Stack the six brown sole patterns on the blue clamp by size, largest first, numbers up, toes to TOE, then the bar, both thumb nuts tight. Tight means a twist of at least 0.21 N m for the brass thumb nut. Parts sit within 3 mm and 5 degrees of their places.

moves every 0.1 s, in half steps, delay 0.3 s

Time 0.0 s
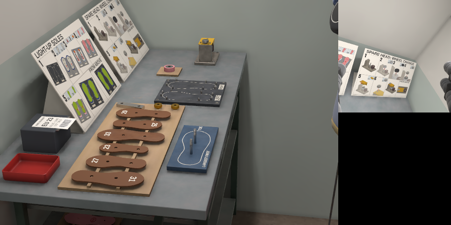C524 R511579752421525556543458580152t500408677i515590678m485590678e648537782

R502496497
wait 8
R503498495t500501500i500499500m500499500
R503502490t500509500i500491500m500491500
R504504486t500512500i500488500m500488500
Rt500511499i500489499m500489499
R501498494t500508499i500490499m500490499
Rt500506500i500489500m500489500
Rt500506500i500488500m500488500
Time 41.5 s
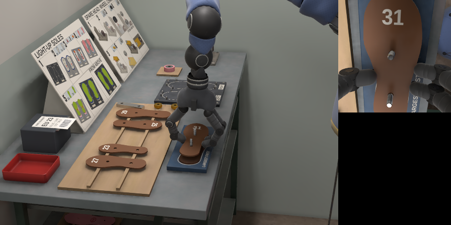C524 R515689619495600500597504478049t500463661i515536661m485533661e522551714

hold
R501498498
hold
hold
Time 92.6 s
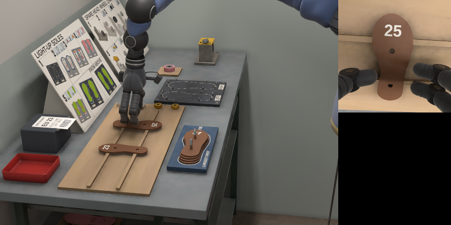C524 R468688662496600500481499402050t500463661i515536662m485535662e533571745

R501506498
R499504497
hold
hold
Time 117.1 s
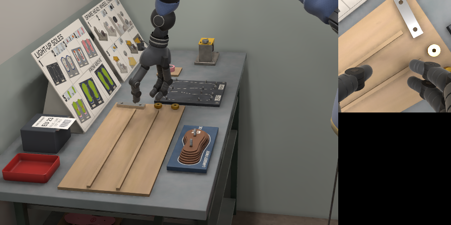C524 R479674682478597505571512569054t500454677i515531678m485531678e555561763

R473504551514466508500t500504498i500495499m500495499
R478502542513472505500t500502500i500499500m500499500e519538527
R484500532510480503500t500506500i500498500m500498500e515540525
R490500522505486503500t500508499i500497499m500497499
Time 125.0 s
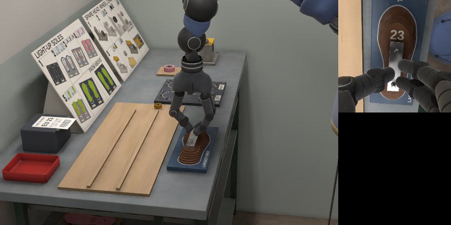C524 R514676620501600502598500482000t500491672i515513675m485510675e525549718

Rt500498503i500499502m500500502
Rt500503501i500496501m500496501
R498498499499502502500i500495500m500496500
R491500499497504501500t500502499i500498499m500498499
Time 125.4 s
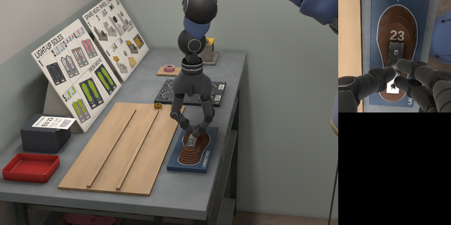C524 R514677620501600502598500482000t500489676i515512678m485511678e525550718

R491502499497504501500t500507497i500494498m500494498
R494504499t500512495i500491496m500491496
R498504496t500512495i500491496m500491496
R499506497t500504499i500497499m500496499
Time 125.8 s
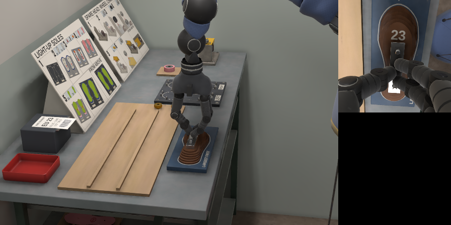C524 R512677621500600501598500480000t500492676i515508678m485507678e525551720

R501506498t500499500i500501500m500499500
R503506499
R503506499m500499500
Rt500502500i500499500m500499500
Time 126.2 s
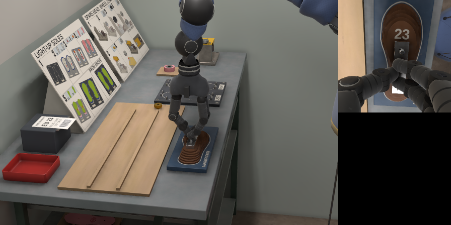C524 R511678620500600500598500479000t500494675i515506677m485506677e525552720

hold
hold
hold
Rt500501499
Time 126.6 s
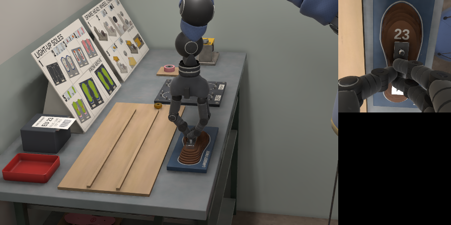C524 R511679620500600500598500479000t500493676i515507677m485505677e525552720

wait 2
Rt500502499
Ri500499500
Rt500499500i500502501m500502501
Rt500490501i500510501m500511501
Rt500486500i500518501m500517501
Rt500481500i500518501m500515500
Rt500487500i500519502m500519502
Ri500516502m500519502
Ri500515502m500517502
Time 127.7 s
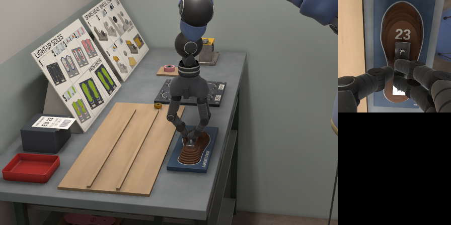C524 R511679620500600500598500479009t500482676i515514676m485512676e524552720

Ri500512502m500514502
R504502498i500503501m500504501
Ri500495500m500495500
R504488498m500493500
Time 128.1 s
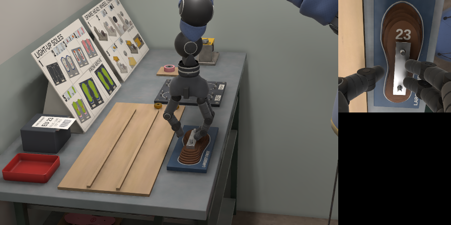C524 R511679620500600500598500479034t500472676i515529677m485529677e524552720

R503476499i500495500m500494500
R502462508499496502500
R500450523501490503500e531476534
R498456555502476504500e542478555
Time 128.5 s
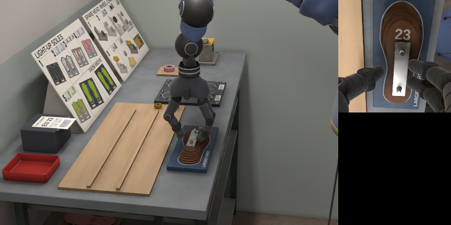C524 R511679620500600500598500479035t500472676i515529678m485530678e524552720

R495476588505460507500e551494579
R494496610506446510500e558512596
R493506616509436512500e562522601
R494510614513430514500e563528599
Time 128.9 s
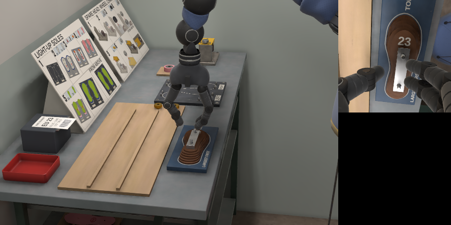C524 R511671626498600500599502488033t500472676i515527678m485527678e531548726

R494510614515426514500e566536597
R494510614517426515500e573542598
R493510616520428514500e577550598
R495512615521430512500e583558597
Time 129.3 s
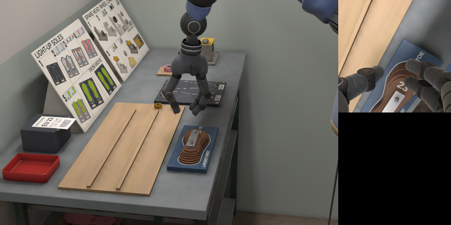C524 R509672650489599502594510532033t500472676i515527678m485527678e544551746

R494510614522434510500e588568595
R495510604520446509500e583568583
R495508588517458507500e574566568
R497504565513470505500e559554550
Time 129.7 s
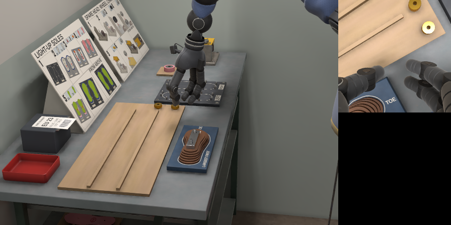C524 R507674674478597505564511576033t500472676i515527678m485527678e560561767

R497502545510482503500e542540536
R499500522505492503500e524524519
R500498507
R503498499502500501500
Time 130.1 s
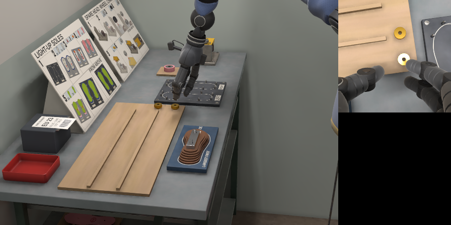C524 R506677694471596507534504594033t500472676i515527678m485527678e577575783

hold
hold
R498500499499500497500
R493504500498500492500
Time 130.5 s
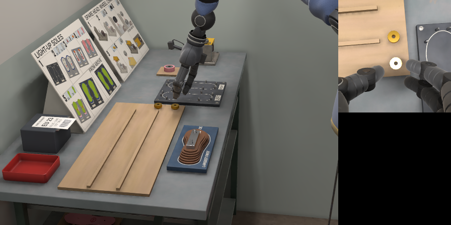C524 R506677696470595508532503595033t500472676i515527678m485527678e578576783

R487512502496500484500
R483520502493500475500
R481530501493500468500
R484538500491500464500
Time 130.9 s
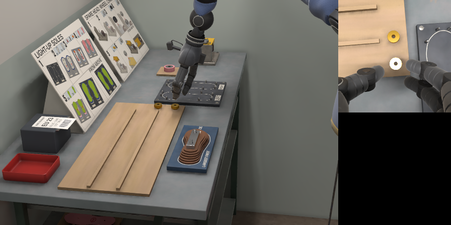C524 R505678697474596507532502595033t500472676i515527678m485527678e577575782

R491536499491502472500
R497524501e486502492
R503514499499500497500e493502496
R505510499
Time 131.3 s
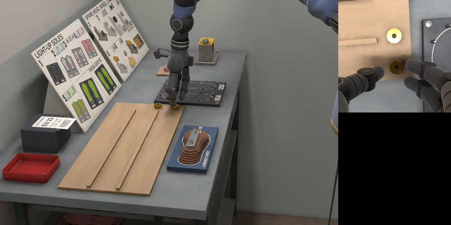C524 R501686697497600501533500594033t500472676i515527678m485527678e569575778

R504510498
R501506498
R501504498
hold
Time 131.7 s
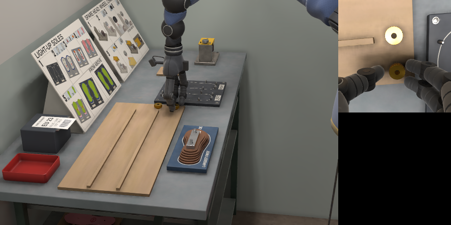C524 R501690697500600500533500594033t500472676i515527678m485527678e568575777

hold
Rt500504500i500495500m500495500
hold
Rt500504500
Rt500504500i500495500m500495500
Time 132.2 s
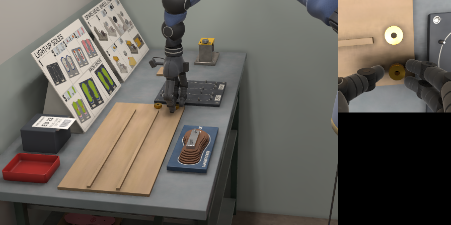C524 R501690697500600500533500594032t500472676i515527678m485527678e567575777

Rt500505500i500495500m500495500
Ri500495500
Rt500505500i500495500m500495500
Rt500505500i500495500m500495500
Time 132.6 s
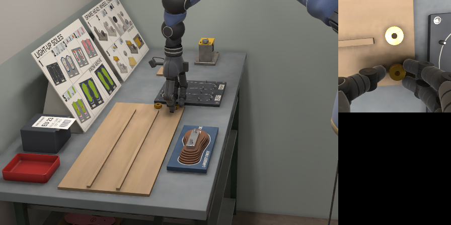C524 R501690697500600500533500594023t500476677i515521678m485522678e567575777

Rt500501500i500499500m500495500
Rt500503499i500498499m500499499
Rt500506497i500497498m500498498
Rt500509497i500495498m500496498
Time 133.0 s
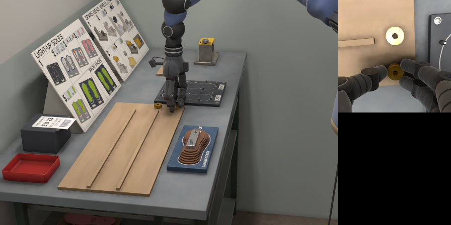C524 R501690697500600499533501594019t500477677i515518678m485518678e568575777

hold
hold
R503504499
hold
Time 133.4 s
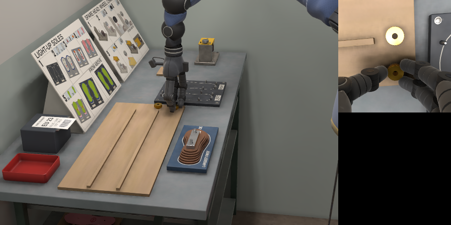C524 R501690697500600499533501594017t500478676i515518677m485517677e568575777

R503502499
R504492500
R504480500
R503462499502496501500
R502446497502490501500
R504430489500476500500e509472496
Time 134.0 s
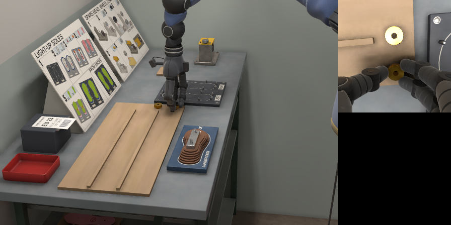C524 R501689697500600499533501594016t500479676i515518678m485517677e568575778

R507424476501460498500
R516434445501442498500
R522454414501428498500i500494498
R526476395501418498500e450452448
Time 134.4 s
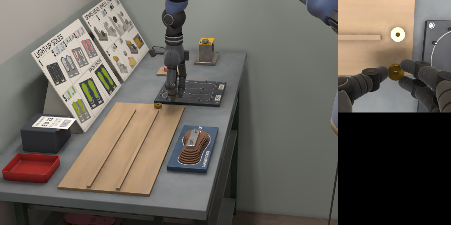C524 R502676695500600500517500599016t500479676i515518678m485518677e570569777

R527490386500412500500e444452437
R530498385500410500500e441458434
R531500386498410499500e441464431
R530500385498412499500e439466425
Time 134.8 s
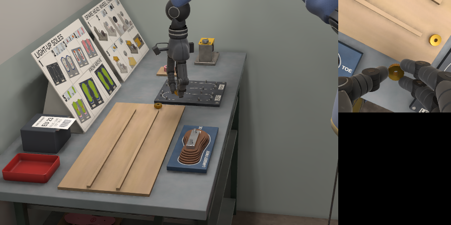C524 R506670678500600500469500595016t500479676i515518678m485518677e563561769

R531500384498416499500e440470421
R529500390498426499500e444476421
R527502402498438499500e452480428
R521504420498456499500e460488442
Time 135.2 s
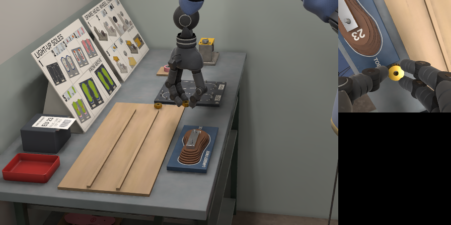C524 R511670655500600501418499557016t500479676i515518678m485518677e549551753

R517508438498472499500e468498456
R511508458498486499500e477506475
R507510476t500505498e485508489
R503506490t500504499i500495499m500497500
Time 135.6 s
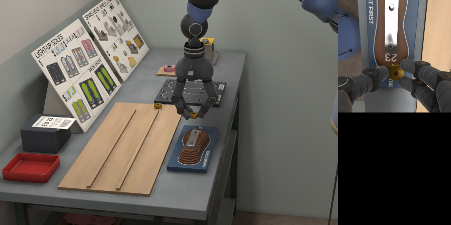C524 R516671636500600501402500521016t500479676i515518678m485518677e538545735

hold
R503498499497500501500m500497499
Ri500496498
hold
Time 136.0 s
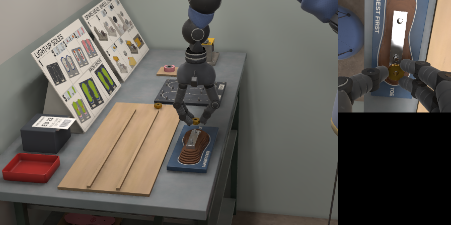C524 R517673632500600501401500517017t500478676i515518678m485518678e534545730

R501498494
R500500488
R498502483500498500500
R498504480
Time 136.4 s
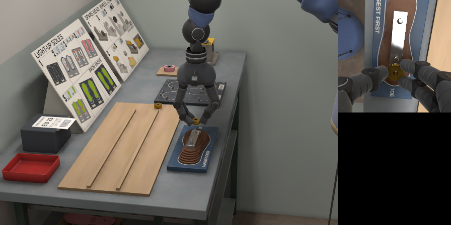C524 R517673632500600499401500517017t500478677i515518678m485517678e535545731

R498506483
R501504491
R502502497
R503502499
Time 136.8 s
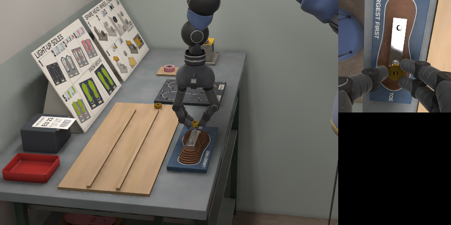C524 R516674629500600500401500516017t500478677i515518678m485517678e533546728

R503504499
R503506499
R504506498
hold
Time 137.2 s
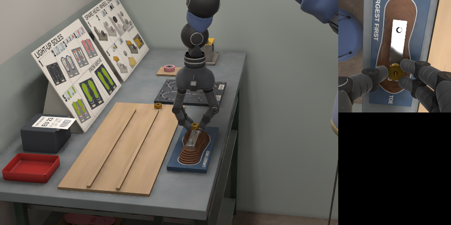C524 R516676628500600499401500516017t500478677i515518678m485517678e532547727

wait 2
R501500498
R501502498
R503504499
R503502499502502501500
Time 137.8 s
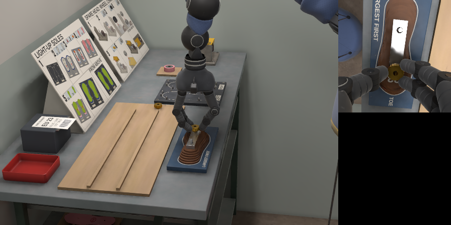C524 R516677628500600499401500516017t500478677i515518678m485517678e531547727

R501502498502506501500
R502500497500514500500t500506498i500495499
R502500497500540500500t500507498m500497499e500506504
R502500497500564500500m500496499
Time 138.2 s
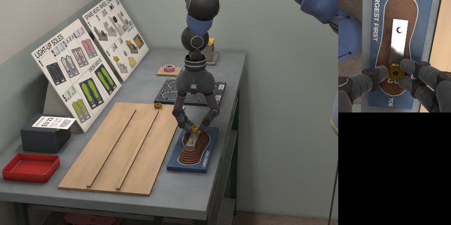C524 R516678628500600500401500517016t500478677i515518677m485517677e531548726

R502500497500584500500e497510505
R502500497500596500500
R502500497500600500500e496514507
R502500497500600500500
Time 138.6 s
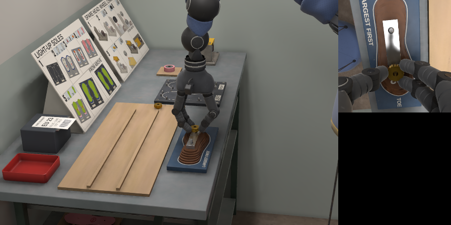C524 R516678628500600500409500541016t500479676i515517677m485517677e530548726

R502500497499600502500e498512508
R501500498499602502500
R501500498500602500500e496514507
R501500498500600500500
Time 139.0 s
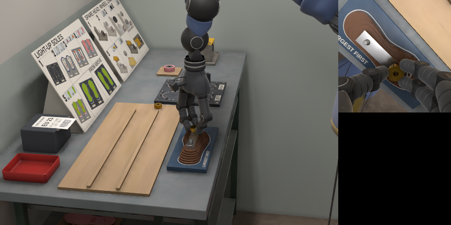C524 R516678628500600500465500594015t500479676i515517678m485517678e530550727

R502500497500600500500e497512505
R501500498500600500500
R501500498500600500500e498514508
R501500498500600500500
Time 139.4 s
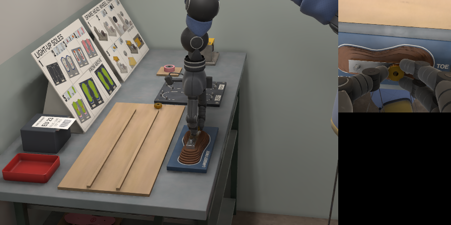C524 R515678628500600500535500594015t500479676i515517678m485517678e529552727

R501500498499602502500e498512508
R501500498499602502500
R501498498500600500500
R501500498500600500500e497516505
